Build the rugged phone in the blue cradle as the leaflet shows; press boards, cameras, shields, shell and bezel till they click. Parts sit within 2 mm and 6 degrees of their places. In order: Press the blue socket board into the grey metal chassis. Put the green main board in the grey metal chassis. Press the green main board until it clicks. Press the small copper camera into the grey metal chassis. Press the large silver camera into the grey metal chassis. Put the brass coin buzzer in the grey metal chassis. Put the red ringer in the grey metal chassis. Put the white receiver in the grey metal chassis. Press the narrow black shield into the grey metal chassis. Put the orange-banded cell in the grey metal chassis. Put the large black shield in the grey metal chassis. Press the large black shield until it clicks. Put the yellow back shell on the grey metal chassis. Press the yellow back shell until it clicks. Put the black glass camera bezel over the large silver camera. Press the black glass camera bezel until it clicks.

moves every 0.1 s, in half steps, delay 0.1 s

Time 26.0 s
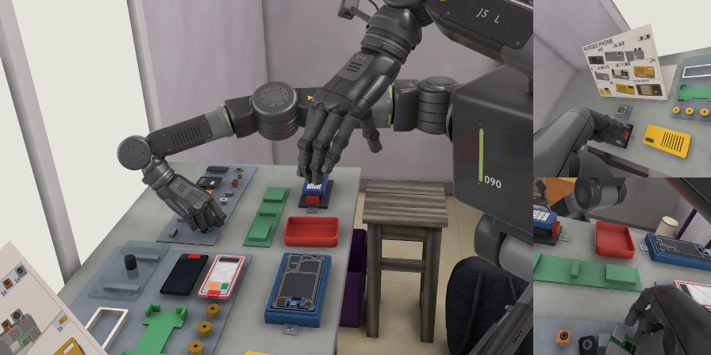C526 R453660521517595526582501442024t517520606i516574608m506543574r490540566l479539560e496603535 L516579422500600500584500555096t515512623i521394624m504394625r487393622l472396602e594554384

hold
hold
hold
Rt500504500i500496500
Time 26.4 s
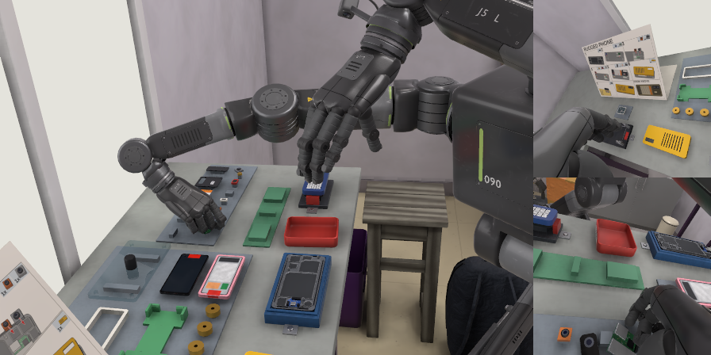C526 R453662521517595527582501442024t517520606i516574608m506543574r490540566l479539560e496603534 L516579422500600500584500555096t515512623i521394624m504394625r487393622l472396602e594554385

Rt501505500i501495500
Ri501495500
Rt500503500i501495500
Ri501495500
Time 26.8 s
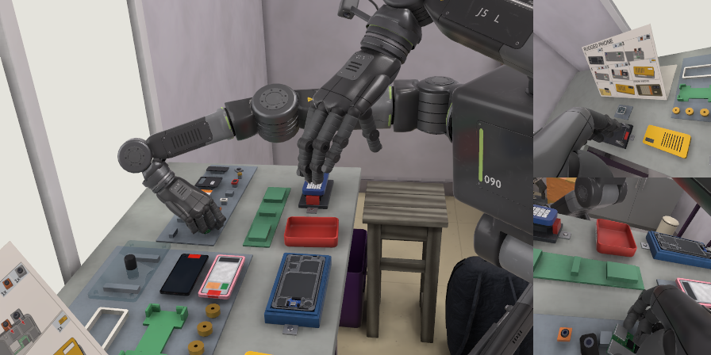C526 R453662521517595527582501442017t517524606i517569608m506543574r490540566l479539560e496603534 L516579422500600500584500555096t515512623i521394624m504394625r487393622l472396602e594554384

Rt499499500i500498499
Rt500502499i500496498m500500498r500500498l500501498
Rt500505498i500494497m500500497r500500497l500500497
R504496498i501495498m500500497
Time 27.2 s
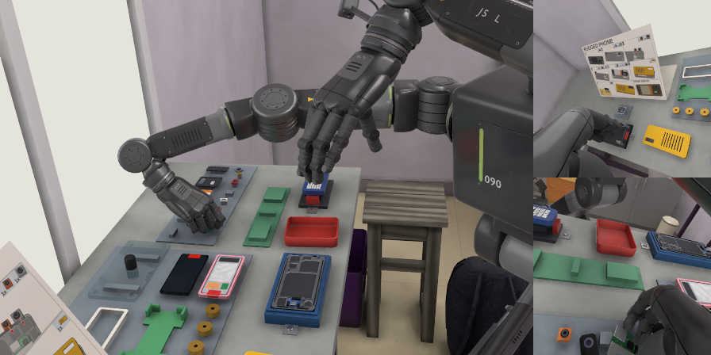C526 R453662521517595527582501442017t517523607i517568608m506544573r490540565l479539559e496603534 L516579422500600500584500555096t515512623i521394624m504394625r487393622l472396602e594554384

R504490498t500507498i501492498m500500497r500500497l501500497
R504482498499500501500i501492497m500500497r500500497
R504474501490500507500m500500497l501501498
R506472503479500514500m500500497r500500497l500500498
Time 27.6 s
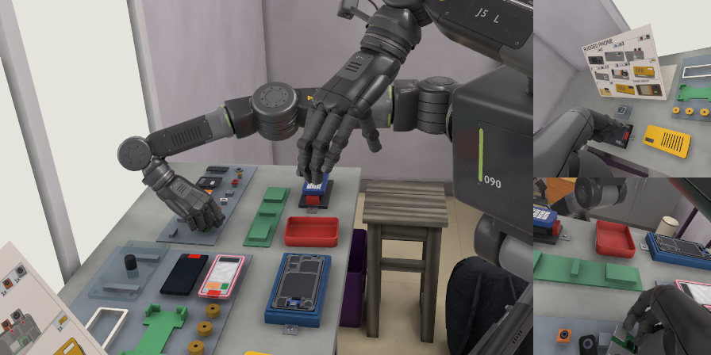C526 R453660521517595526582502442017t517524607i517568608m506544569r491540561l479539555e496603535 L516579422500600500584500555096t515512623i521394624m504394625r487393622l472396602e594554384

R506472505472502518500e518460581
R506472503471500520500m500500497r500501497l500500498
R507472501472500518500
R506476500474500517500m500500497l500501498
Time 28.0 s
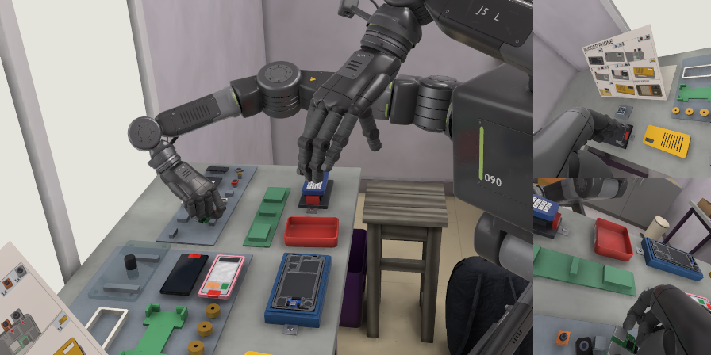C526 R453656521506599510582501442017t517524607i517568608m506544566r491540558l479540553e499596549 L516579423500600500584500555096t515512623i521394624m504394625r487393622l472396602e594553384

R503482500482500511500m500501498r499501499
R503490500492500506500
hold
Rm500501499r500501499l500501499
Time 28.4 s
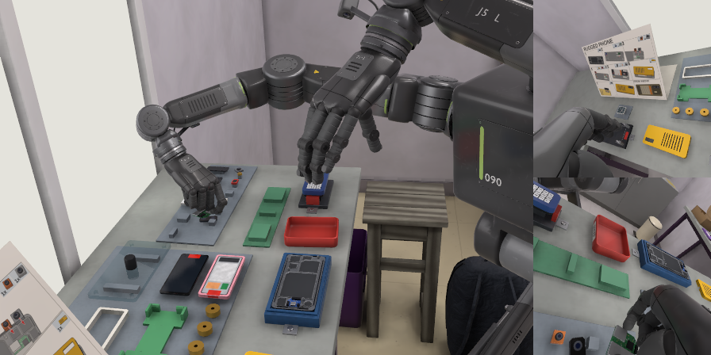C526 R453653520499600500582501442017t517524607i517568608m506544564r490541557l479540552e502594557 L516579422500600500584500555096t515512623i521394624m504394625r487393622l472396602e594554384

hold
R503496500
R503494500500502500500t501509496i502491496r500501500
R504488498500510500500t501513495i502487494
R507482495500522500500
R514476488500532500500t501514495i503486494
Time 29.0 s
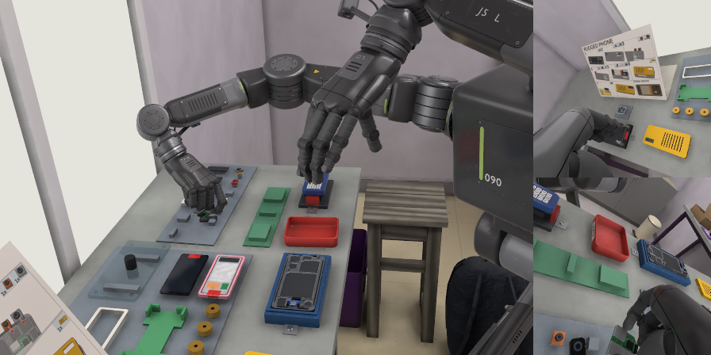C526 R453653520499600500580501440018t517524607i517568608m506545563r490543556l478541551e502594558 L516579422500600500584500555096t515512623i521394624m504394625r487393622l472396602e594554384

R521474484500540500500
R527476476500544500500
R531480472500546500500
R534486469499544501500
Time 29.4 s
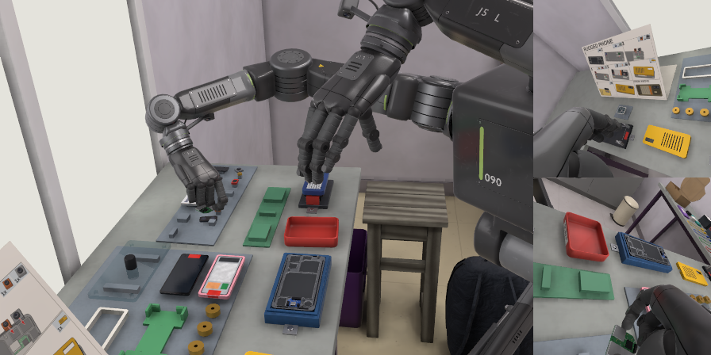C526 R456649518500600501564501423018t517524607i519568609m506545563r490543556l478541551e506593566 L516579422500600500584500555096t515512623i521394624m504394625r487393622l472396602e594554384

R536490470497544500500e533500552
R536492470497544500500
R537492469499544499500
R535496467500544500500
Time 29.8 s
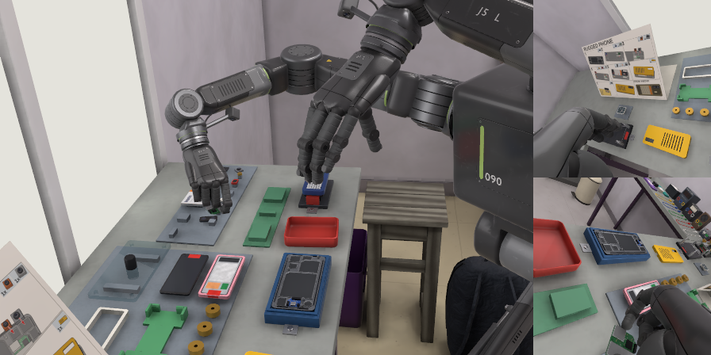C526 R462647512500600500539500408018t517524607i519568609m506545563r490543556l478541551e512593576 L516579422500600500584500555096t515512623i521394624m504394625r487393622l472396602e594553384

R535496467500544500500
R535496467500544500500
R537496469500546500500
R535496467500546500500
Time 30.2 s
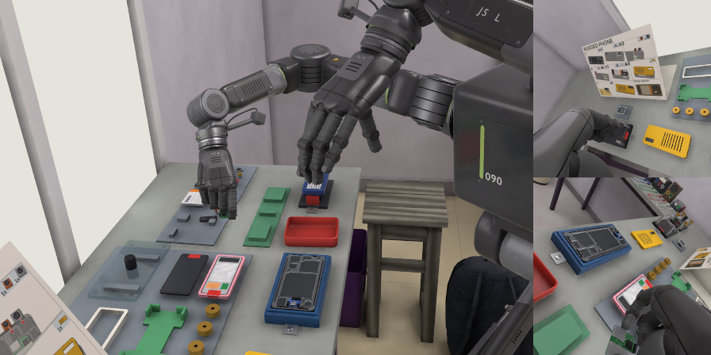C526 R468647506500600500512500401018t517524607i519568609m506545563r490543556l478541551e518595583 L516579422500600500584500555096t515512623i521394624m504394625r487393622l472396602e594553384

R535498467499546501500
R535498467497544500500
R537498469499544499500
R537496469499544499500
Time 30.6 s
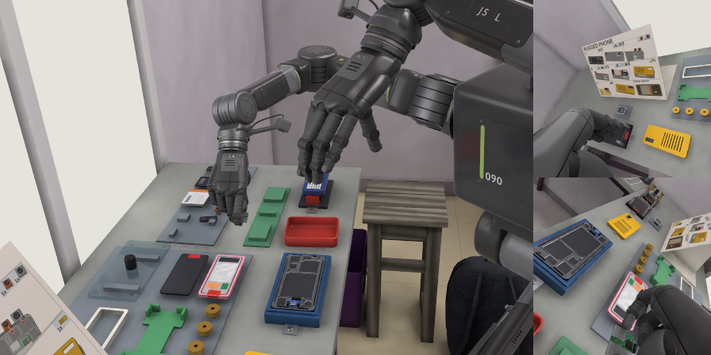C526 R475647500499600500483500401018t517524607i519568609m506545563r490543556l478541551e522596587 L516579422500600500584500555096t515512623i521394624m504394625r487393622l472396602e594553384

R535496467500544500500
R535496467500544500500
R535498467500544500500t502514494i501486494
R535498467500546500500
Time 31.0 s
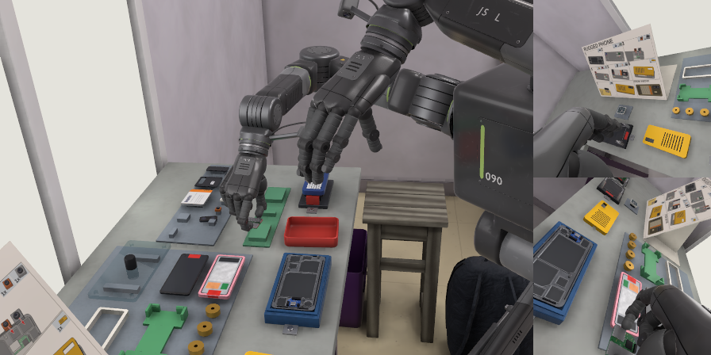C526 R481647494500600500456500410018t517524607i519568609m506545563r490543556l478541551e522597587 L516579422500600500584500555096t515512623i521394624m504394625r487393622l472396602e594553384

R535498467500546500500e479476478 Le500500503
R535496467500546500500
R535496467500544500500
R537496466500546500500
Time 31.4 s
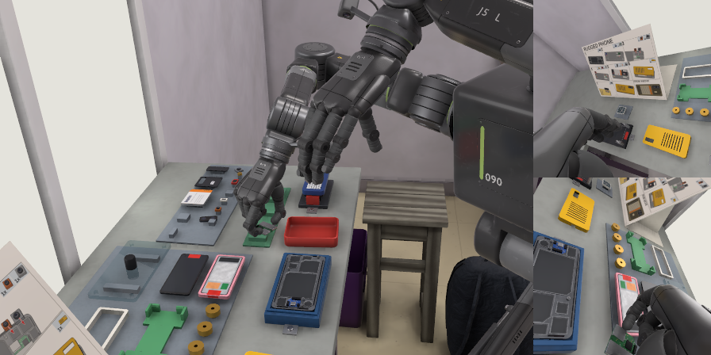C526 R487647488500600500432500426018t519524607i518568609m506545563r490543556l478541551e519593584 L516579422500600500584500555096t515512623i521394624m504394625r487393622l472396602e594553384

R535500467500546500500
R535498467500546500500
R537500469500544500500e459462427
R535502467500544500500e460458417
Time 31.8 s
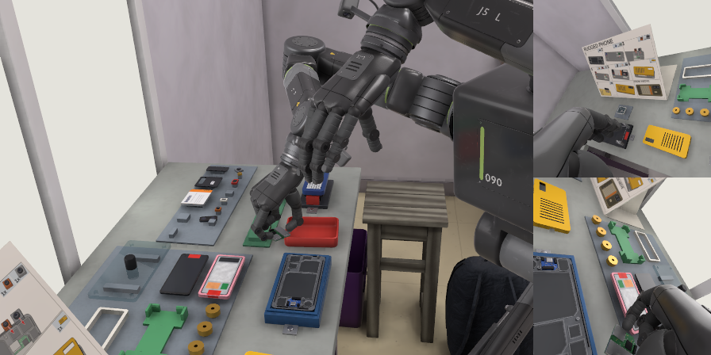C526 R493647482500600500414500449018t519524607i518568609m506545563r490543556l478541551e512587574 L516579422500600500584500555096t515512623i521394624m504394625r487393622l472396602e594553385

R535504467500544500500e462458408
R535508467499546499500
R534510469499546499500
R533518473499546499500
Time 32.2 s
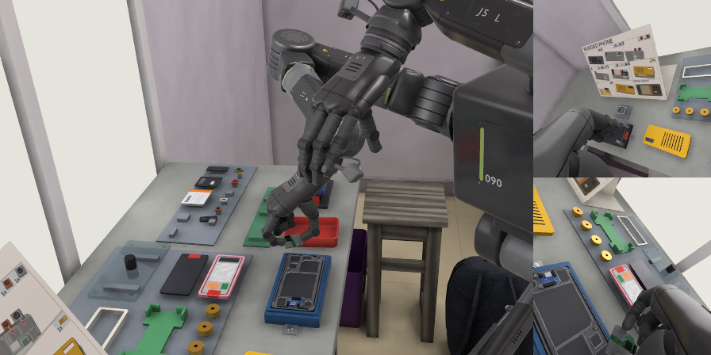C526 R499648477500600500403500475018t519524607i518568609m506545563r490543556l478541551e505580557 L516579422500600500584500555096t515512623i521394624m504394625r487393622l472396602e594554385

R527524476500544500500
R522528482500544500500
R515528487500544500500
R510522493500538500500e491504445
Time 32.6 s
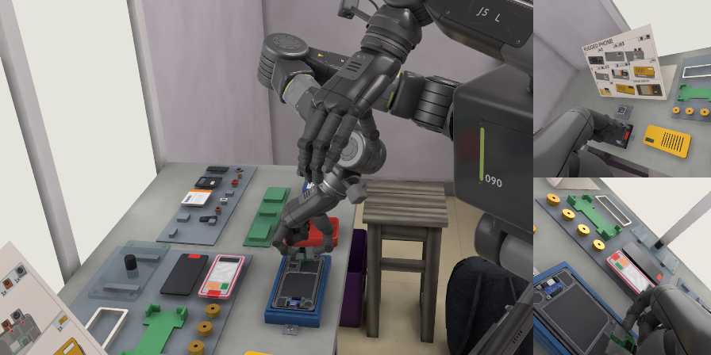C526 R504652472500600500400500504018t519524607i518568609m506545563r490543556l478541551e500579540 L516579422500600500584500555096t515512623i521394624m504394625r487393622l472396602e594553385

R506514497500528500500
R503506500500516500500
hold
hold
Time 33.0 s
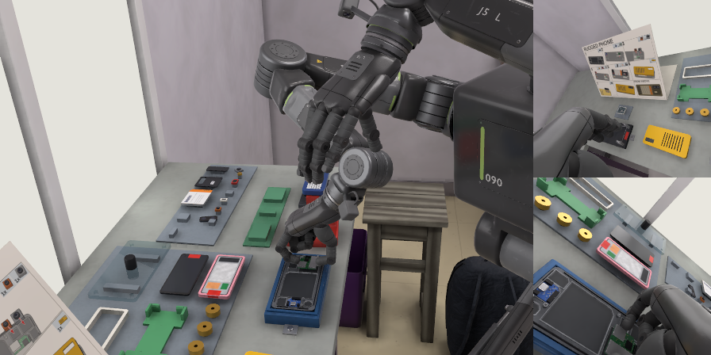C526 R505656471500600500403500523018t519524607i518568609m506545563r490543556l478541551e499580532 L516579422500600500584500555096t515512623i521394624m504394625r487393622l472396602e594553385

R503498500500498500500
R503500500499494501500
R504500501499488501500
R504504501
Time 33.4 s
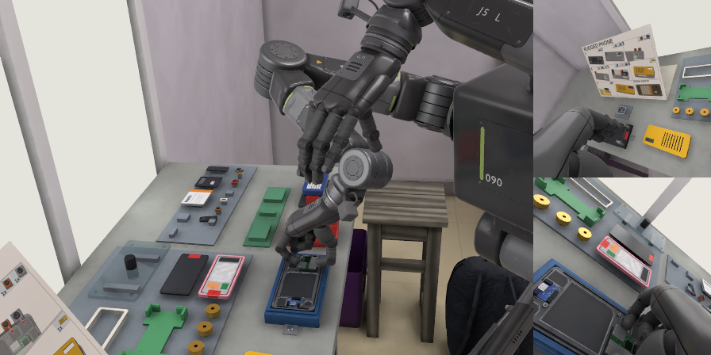C526 R505656471500600499403500523018t519524607i518568609m506545563r490543556l478541551e499580532 L516579422500600500584500555096t515512623i521394624m504394625r487393622l472396602e594553385

R503504500
R503508500t499514494
R501508499
R503514500
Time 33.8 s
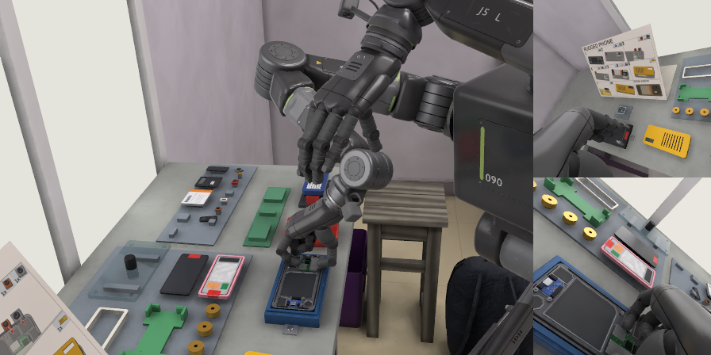C526 R506657471500600499402500519018t519524607i518568609m506545563r490543556l478541551e498581532 L516579422500600500584500555096t515512623i521394624m504394625r487393622l472396602e594553385

R501522501
R501530501
R501536501
R501536501
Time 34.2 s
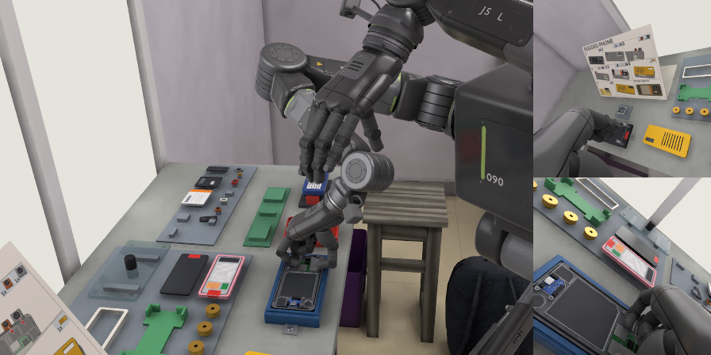C526 R506658471499600498402499519018t518524606i518569608m506545563r490543556l478541551e498582532 L517579422500600500584500555096t515512623i521394624m504394625r487393622l472396602e594553385

R500530503
R500520503
R500508503t500513497i502484495
R500500503
